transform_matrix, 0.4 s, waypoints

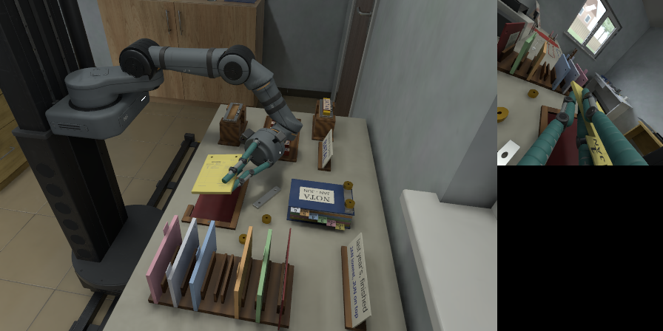R 519 -224 107, -43 -90 -7, -16 0 99, 14. Base. Camera 664 -827 655, -12 77 -62, 99 17 2
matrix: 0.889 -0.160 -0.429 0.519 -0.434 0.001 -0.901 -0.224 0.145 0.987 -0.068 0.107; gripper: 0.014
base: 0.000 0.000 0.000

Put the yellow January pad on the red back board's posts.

matrix: 0.901 0.002 -0.433 0.510 -0.433 -0.008 -0.901 -0.214 -0.005 1.000 -0.006 0.080; gripper: 0.000
